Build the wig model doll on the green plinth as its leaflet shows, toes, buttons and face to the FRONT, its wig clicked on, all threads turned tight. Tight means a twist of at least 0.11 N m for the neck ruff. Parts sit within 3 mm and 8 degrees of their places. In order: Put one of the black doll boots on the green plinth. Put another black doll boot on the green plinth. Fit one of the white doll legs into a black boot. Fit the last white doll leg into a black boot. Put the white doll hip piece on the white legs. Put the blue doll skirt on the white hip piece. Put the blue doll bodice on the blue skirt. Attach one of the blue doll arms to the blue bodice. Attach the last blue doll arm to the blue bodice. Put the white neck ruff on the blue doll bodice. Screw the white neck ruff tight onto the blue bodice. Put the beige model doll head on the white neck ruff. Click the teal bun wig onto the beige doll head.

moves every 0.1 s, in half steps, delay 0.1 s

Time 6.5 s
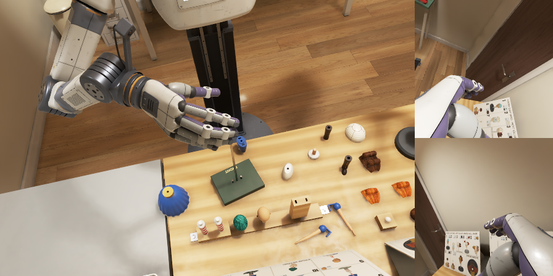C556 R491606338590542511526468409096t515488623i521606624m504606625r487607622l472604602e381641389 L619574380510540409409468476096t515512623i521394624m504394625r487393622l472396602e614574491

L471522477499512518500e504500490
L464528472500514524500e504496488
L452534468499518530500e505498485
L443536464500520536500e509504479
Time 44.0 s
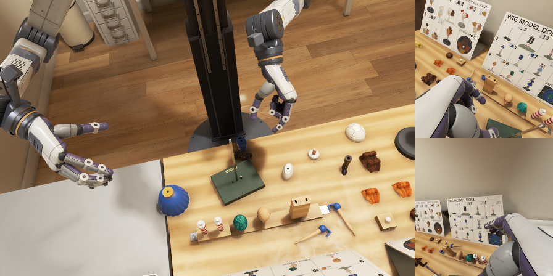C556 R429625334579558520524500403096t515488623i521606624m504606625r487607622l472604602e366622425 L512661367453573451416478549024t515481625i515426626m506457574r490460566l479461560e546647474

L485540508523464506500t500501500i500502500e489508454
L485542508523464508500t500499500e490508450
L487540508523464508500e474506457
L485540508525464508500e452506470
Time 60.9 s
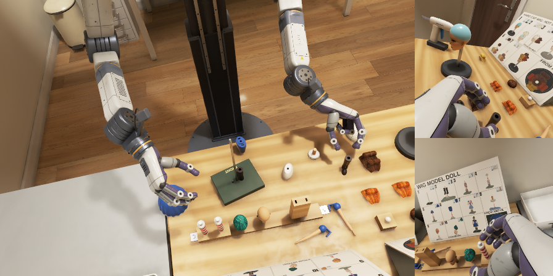C556 R465672335581558492491500400045t515517624i521577626m504577625r488578622l473580609e399644440 L568697368503558418400501497034t515478624i523428625m506429625r490460566l479461560e541644484

L500524478502498500500
L501530472
L500528476500498500500
L501524480
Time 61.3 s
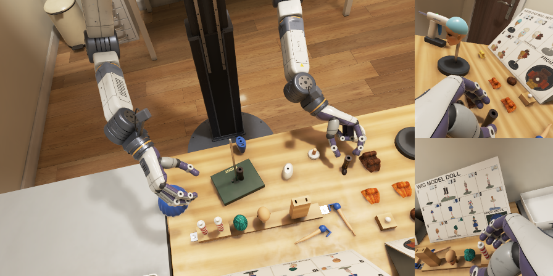C556 R465672334581558492491500400045t515517624i521577626m504577625r488578622l473580609e399644440 L568702364504558419400500496034t515478624i523428625m506429625r490460566l479461560e540646478

L501520482
L500512488
hold
hold
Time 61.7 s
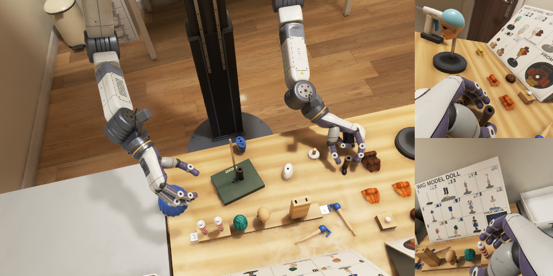C556 R465672334581558492491500400045t515517624i521577626m504577625r488578622l473580609e399644440 L568705361504558418400500496034t515478624i523428625m506429625r490460566l479461560e540647475

L500500502
Lt500495500i500505500m500504500
hold
Li500505500m500504500
Lt500497500i500505500m500505500
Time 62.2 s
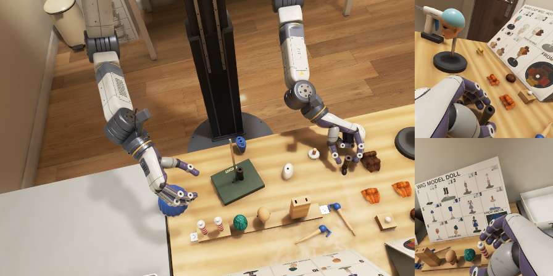C556 R465672335581558492491500400045t515517624i521577626m504577625r488578622l473580609e399644440 L568705361504558418400500496026t515474624i523433626m506432625r490460566l479461560e540647475

Lt500497500i500505500
Lt500497500i500506500m500505500
Lt500496500i500506500m500505500
Li500506500m500505500
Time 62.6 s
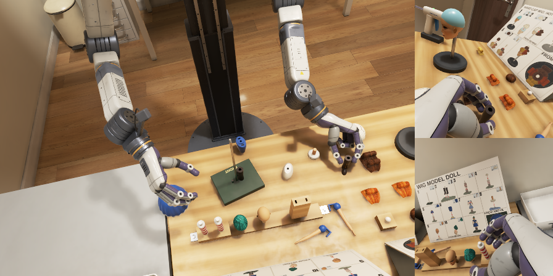C556 R465672335581558492491500400045t515517624i521577626m504577625r488578622l473580609e399644440 L568705361504558418400500496017t515471624i523439626m506438625r490460566l479461560e540647475

Lt500501500i500502500m500505500
Lt500499500i500502499m500501500
Lt500493498i499504498m500501499r500500499l500500499
Lt501488497i499505498m500502498r500500497l500500497
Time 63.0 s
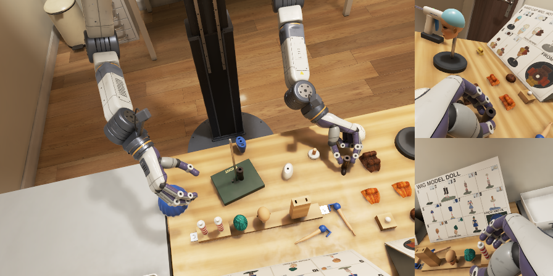C556 R465672335581558492491500400045t515517624i521577626m504577625r488578622l473580609e399644440 L568705361504558418400500496015t515471625i524442626m506441625r490460566l479461560e540647475

Lt501487496i499506498m500504498l501500497
Lt501488497r500500497
L500494500r500500497l501499497
L500480500
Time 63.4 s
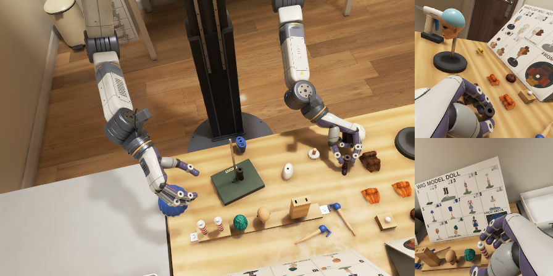C556 R465672334581558492491500400045t515517624i521577626m504577625r488578622l473580609e399644440 L568705361504558418400500496012t515469624i524442625m507441625r490460563l479461557e540647475

L500470500m499505498r500500497l500500498
L500468500r500500497l500500498
L500476500
hold
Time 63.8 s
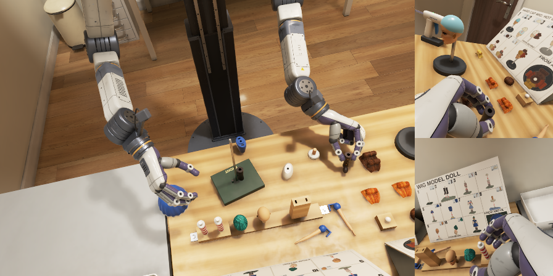C556 R465672335581558492491500400045t515517624i521577626m504577625r488578622l473580609e399644440 L568699361504558418400500496012t515469624i524442625m506441625r490460559l479460553e540646477

Lr500499498l500499498
hold
hold
L487498494502512500500t501490497m500504498r499499499l500499499
L474498486502526500500t501491498i499505499
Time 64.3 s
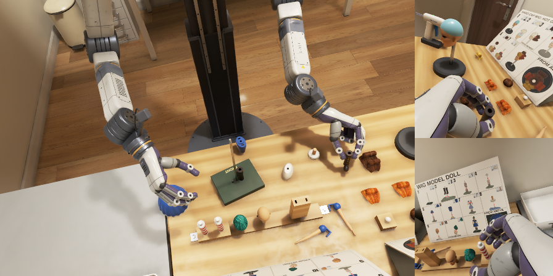C556 R465672334581558492491500400045t515517624i521577626m504577625r488578622l473580609e399644440 L568699361503558418400500496012t515469624i524442625m506441625r490459557l479459551e540646478

L464500482504536501500t501492498m500503499r500498499e547496508
L462500482504538501500e554494505
L461500479504538501500t501492498r500499500e557494499
L459498477504538501500e558492493
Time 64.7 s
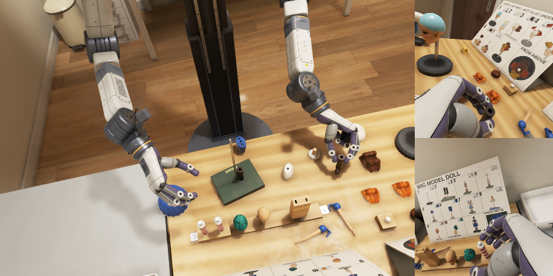C556 R465672335581558492491500400045t515517624i521577626m504577625r488578622l473580609e399644440 L561698358485560421402500518013t515469624i524442626m506441625r490457556l478458551e549645479

L459500479504538501500t501493498m500503499l500500501e563492488
L461498479504538501500i499504498
L461500479504540501500
L461500478504540501500r500500501
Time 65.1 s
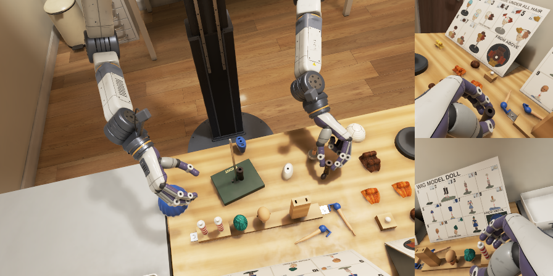C556 R465672334581558492491500400045t515517624i521577626m504577625r488578622l473580609e399644440 L552698354466562429409499542013t515469624i524442625m506441625r490457556l478458551e561644475

L461502479504538501500m500502499
L463506480504536503500
L472516485502528502500
L485526492502516500500
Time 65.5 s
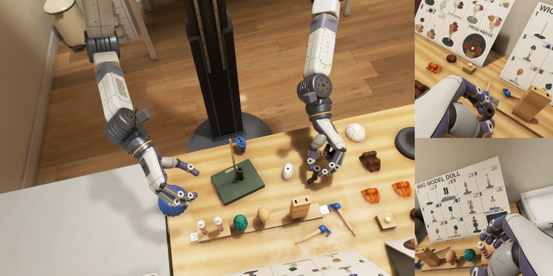C556 R465672335581558492491500400045t515517624i521577626m504577625r488578622l473580609e399644440 L544699351449563441423497563013t515469624i524442625m506441625r490457557l478458552e572641468

L492522499
L496508499500502500500
hold
hold
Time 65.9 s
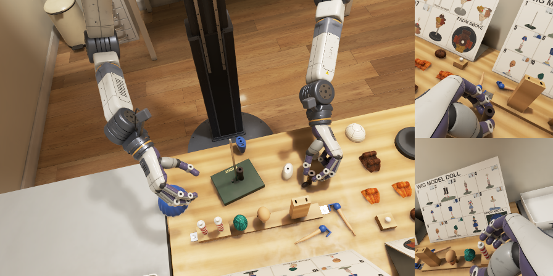C556 R465672335581558492491500400045t515517624i521577626m504577625r488578622l473580609e399644440 L542702350447563443426497567013t515469624i524442625m506441625r490457557l478458552e571642467

hold
L502502500502502498500
L502506500503504496500
L502508498
L502512498501502496500
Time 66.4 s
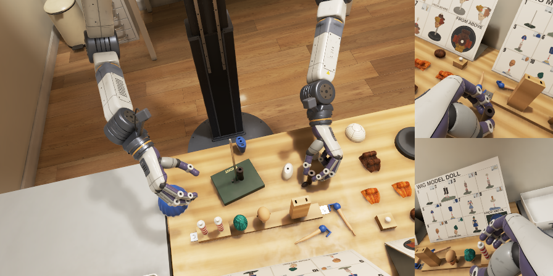C556 R465672335581558492491500400045t515517624i521577626m504577625r488578622l473580609e399644440 L543703350447564445426497568013t515469624i524442625m506441625r490457557l478458552e572641466

L500510498
hold
hold
hold
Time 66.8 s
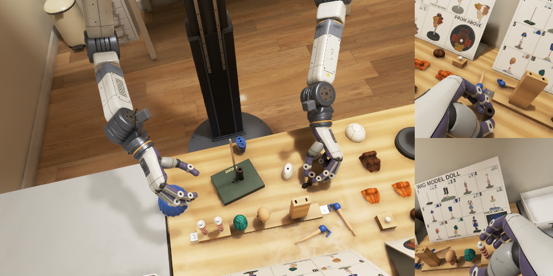C556 R465672335581558492491500400045t515517624i521577626m504577625r488578622l473580609e399644440 L543705350447565445427498568014t516470624i524442625m506441625r490457557l478458552e571642466

Lt500497499i500502499m500501499
Lt499500500i500501500m500501500
Lt500502500i500498500m500498500
Lt500504500i500496500m500496500
Lt500508500i500488500m500489500r500500502l500500501
Lt500506500i500490500m500491500r500502504l501502503
Lt500502500r500500504l500501503
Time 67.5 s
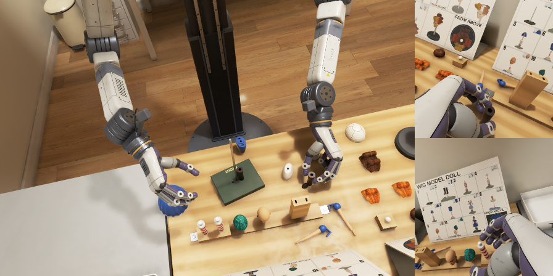C556 R465672334581558492491500400045t515517624i521577626m504577625r488578622l473580609e399644440 L543705350447565445427498568028t515476624i524433625m506433625r490457558l478459552e571642466

Lr500502505l501501505
L505494505r500501505l501501504
L512484514r500502503l501501504
L521474522r500500502l500500502e540480519
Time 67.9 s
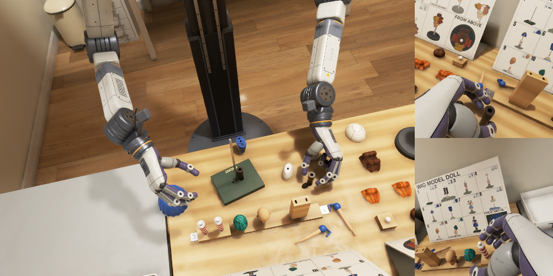C556 R465672334581558492491500400045t515517624i521577626m504577625r488578622l473580609e399644440 L543704350447565445427498568031t515476624i524430625m506430625r490460565l479461558e573641467

L524470526l500500501
L524472524
L519476519
L512484512
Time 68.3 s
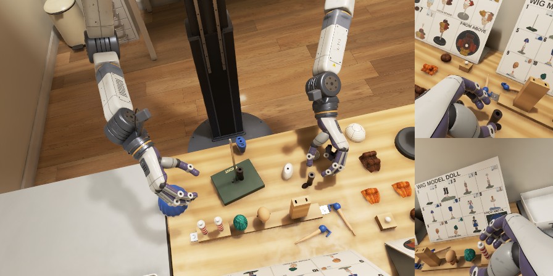C556 R465672335581558492491500400045t515517624i521577626m504577625r488578622l473580609e399645440 L548699355447565445427498568031t515476624i524430625m506430625r490460566l479461559e580637471

hold
hold
hold
R497514516 L495498503500486500500t500502500i500499500m500499500
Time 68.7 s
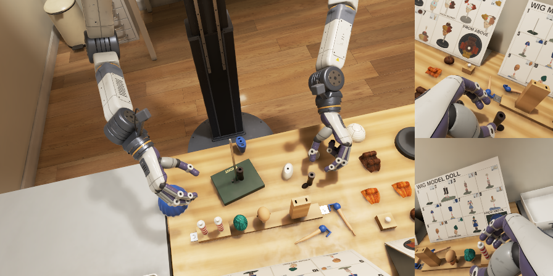C556 R465672334581558492491500400045t515517624i521577626m504577625r488578622l473580609e399645440 L549697356447565445427498568031t515476624i524430625m506430625r490460566l479461559e581636472

R495528534 L489494506502474500500
R492544551 L480490509502462500500m500499500
R489544555 L481488507502460498500e418530519
R490540547 L481492507502460498500
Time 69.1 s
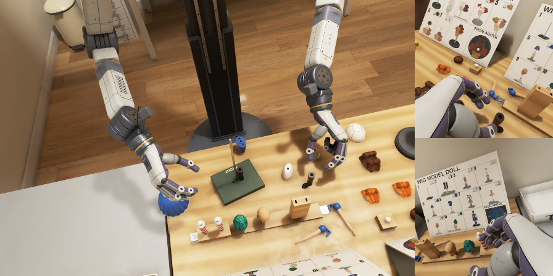C556 R464679342581558492491500400045t515517624i521577626m504577625r488578622l473580609e397643447 L547696357460566436414497551034t515478624i524429625m506429625r490460566l479461559e568641476

R493530533 L485492506503460496500
R497516516 L483492505504460499500
R499506506 L483490505502458498500e422518492
L481490505502458498500e440514480
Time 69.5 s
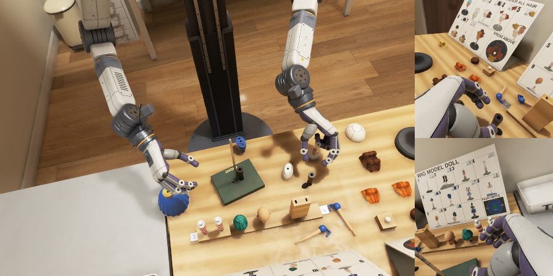C556 R463683347581558492491500400045t515517624i521577626m504577625r488578622l473580609e394642450 L544694358478568429404497527034t515478624i524429625m507429625r490460566l479461559e552645477

L481492505502460498500e456512471
L481492503502460498500e459512465
L481492503502460498500e460512459
L481490503504460499500e461510455
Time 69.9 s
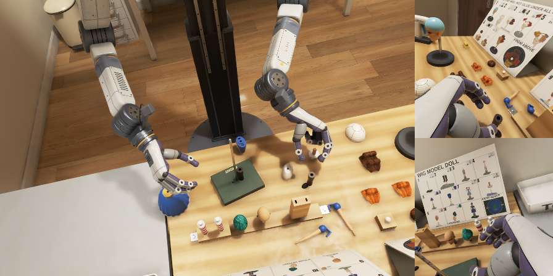C556 R463683347581558492491500400045t515517624i521577626m504577625r488578622l473580609e394642450 L542693359499569427400498500034t515478624i524429625m506429625r490460566l479461559e544647471

L484492501504460499500e450508456
L486500496504460499500e441506452
L487512490502462498500e450504443
L493524483502474498500e479502442
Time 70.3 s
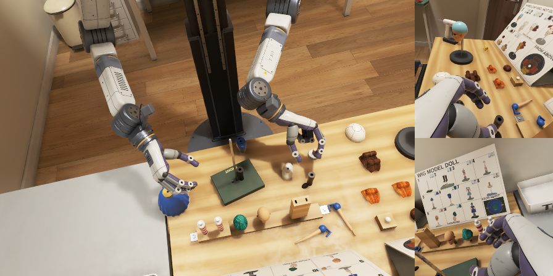C556 R463683347581558492491500400045t515517624i521577626m504577625r488578622l473580609e394642450 L540692359518570431403499474034t515478624i524429625m506429625r490460566l479461559e534649462

L501530480500486498500e498500451
L505524485
hold
hold
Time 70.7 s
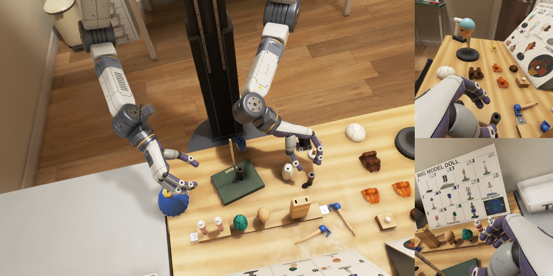C556 R463683347581558492491500400045t515517624i521577626m504577625r488578622l473580609e394642450 L540697356523570432405500468034t515478624i524429625m506429625r490460566l479461559e534649455

hold
hold
L504514490
L507526483
